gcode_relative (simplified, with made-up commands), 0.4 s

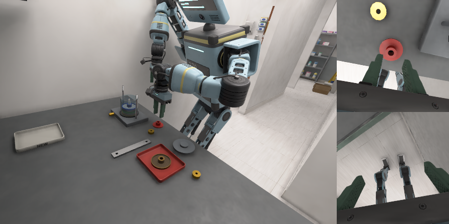R 358 -71 118, 0 0 -100, 0 -100 0, 110. L 442 230 69, 0 1 -100, 30 -95 0, 37. Base. Camera 737 904 461, -41 -79 -46, -91 40 12

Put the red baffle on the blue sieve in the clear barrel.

T2 G91 G1 X-1.0 Y1.5 Z-2.8
